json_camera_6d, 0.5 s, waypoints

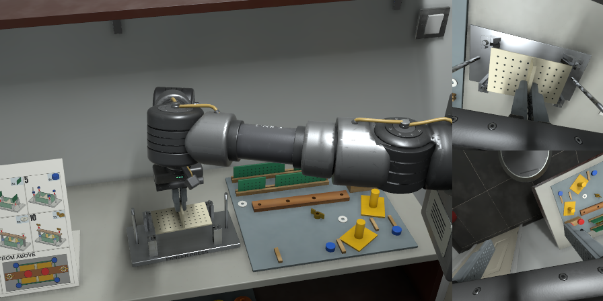R 609 -145 1237, 1 81 59, -100 0 2, 110. L -111 133 1432, 1 81 59, -97 15 -20, 4. Base. Camera 1066, -1 -81 -59
{"right": {"position": [0.609, -0.145, 1.237], "rotation": [-0.014, 0.588, -0.809, -1.000, -0.002, 0.016], "gripper": 0.110}, "left": {"position": [-0.111, 0.133, 1.432], "rotation": [0.247, 0.572, -0.782, -0.969, 0.150, -0.196], "gripper": 0.004}, "base": [0.000, 0.000, 0.000]}

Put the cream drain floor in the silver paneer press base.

{"right": {"position": [0.609, -0.145, 1.237], "rotation": [-0.014, 0.588, -0.809, -1.000, -0.002, 0.016], "gripper": 0.110}, "left": {"position": [-0.111, 0.141, 1.440], "rotation": [0.246, 0.571, -0.783, -0.969, 0.150, -0.195], "gripper": 0.000}, "base": [0.000, 0.000, 0.000]}
